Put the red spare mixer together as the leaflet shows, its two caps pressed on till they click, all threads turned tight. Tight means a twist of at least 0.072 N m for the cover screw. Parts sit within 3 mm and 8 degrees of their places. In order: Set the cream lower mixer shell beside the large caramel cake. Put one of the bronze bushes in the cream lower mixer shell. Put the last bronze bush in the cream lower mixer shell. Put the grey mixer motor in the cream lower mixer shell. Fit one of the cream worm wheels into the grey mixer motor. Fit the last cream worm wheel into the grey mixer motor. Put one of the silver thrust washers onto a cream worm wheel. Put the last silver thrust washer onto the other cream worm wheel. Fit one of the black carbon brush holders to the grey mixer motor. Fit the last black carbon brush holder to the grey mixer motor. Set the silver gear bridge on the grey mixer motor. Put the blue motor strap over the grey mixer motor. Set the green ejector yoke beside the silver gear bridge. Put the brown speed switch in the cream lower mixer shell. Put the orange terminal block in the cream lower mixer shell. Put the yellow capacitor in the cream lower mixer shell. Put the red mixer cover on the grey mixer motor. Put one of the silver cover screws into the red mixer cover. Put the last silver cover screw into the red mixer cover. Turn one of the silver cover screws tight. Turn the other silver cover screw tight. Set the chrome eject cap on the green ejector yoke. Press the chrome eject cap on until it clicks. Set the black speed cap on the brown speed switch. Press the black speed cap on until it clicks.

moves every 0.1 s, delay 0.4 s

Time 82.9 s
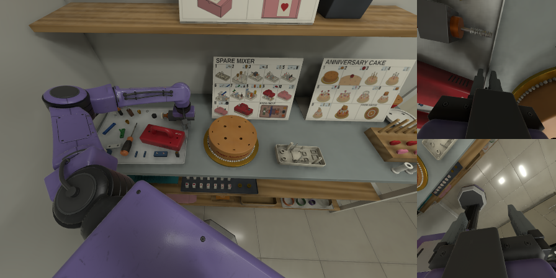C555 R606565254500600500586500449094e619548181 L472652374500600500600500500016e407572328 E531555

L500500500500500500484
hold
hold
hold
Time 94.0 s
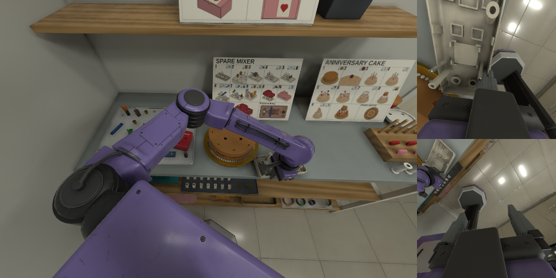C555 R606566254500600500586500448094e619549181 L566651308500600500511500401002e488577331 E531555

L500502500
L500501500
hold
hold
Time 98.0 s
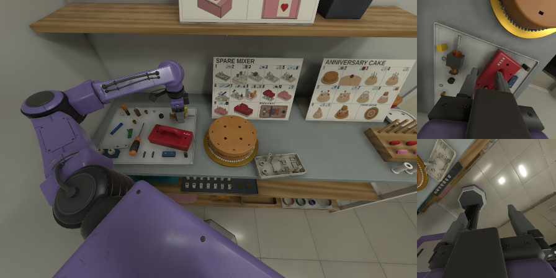C555 R606566254500600500586500448094e619548181 L466628371501600500515500401042e399571321 E531555

L440500536501498501500
L441501536
L442507536
L444515535
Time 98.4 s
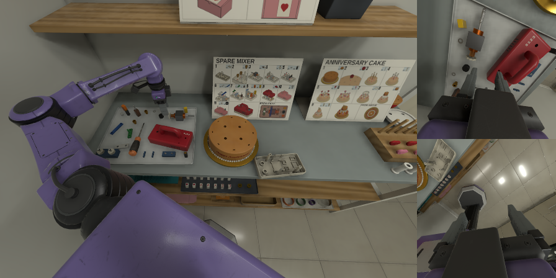C555 R606566254500600500586500448094e619548181 L446628383501600499516499401042e395572317 E531555

L450526531
L461537524501499501500
Re500500500 L473541517e511509511
L485539510
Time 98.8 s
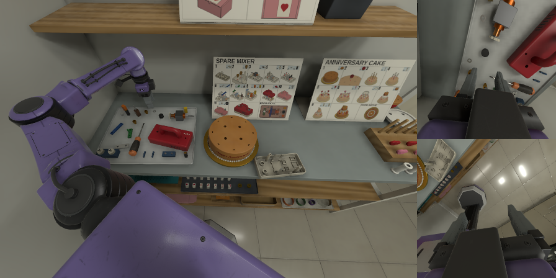C555 R606566254500600500586500448094e619548181 L426630395501600500518499402042e395572317 E531555

L493529505
L499517502
hold
hold
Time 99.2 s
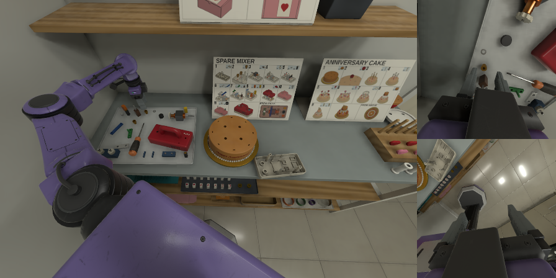C555 R606565254500600500586500448094e619548181 L413641403500600500518499402042e399573321 E531555

hold
hold
L500505499500500500488
L499510499
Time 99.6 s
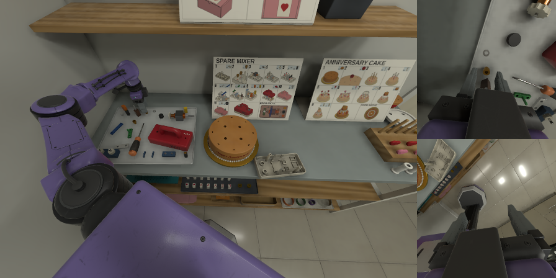C555 R606565254500600500586500448094e619548181 L412647404500600500518500402042e400575322 E531555

L499515499
L499515500
L499511501
hold
L500502500
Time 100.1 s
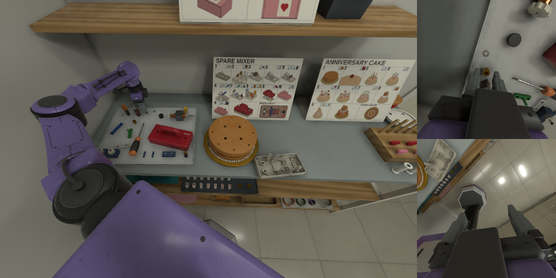C555 R606565254500600500586500448094e619548181 L412648403500600500518500402030e400575322 E531555

L500500499500500500470
hold
hold
hold
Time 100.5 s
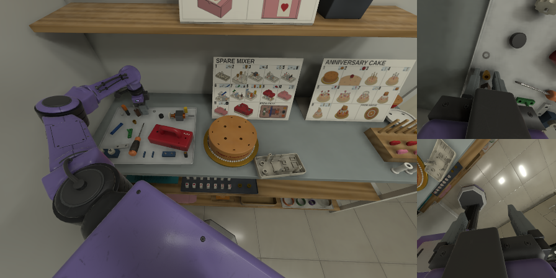C555 R606565254500600500586500448094e619548181 L412652404500600500518500402030e401576323 E531555

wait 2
L500494500
L500486500
L502473499
L506460497
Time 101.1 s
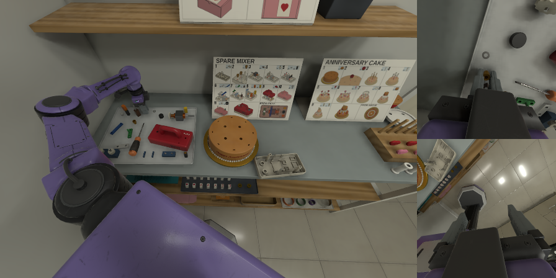C555 R606565254500600500586500448094e619548181 L412652403500600500518500402016e401576323 E531555

L515450492
L525446487499499500500
L537452480
L547462474
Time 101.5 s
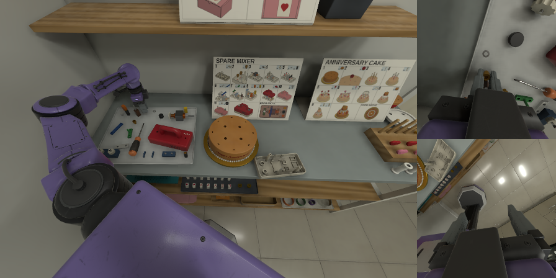C555 R606565254500600500586500448094e619548181 L412648403500600500518500402016e400575322 E531555

L555475470
L559485468
L562493467
L563497466500499499500
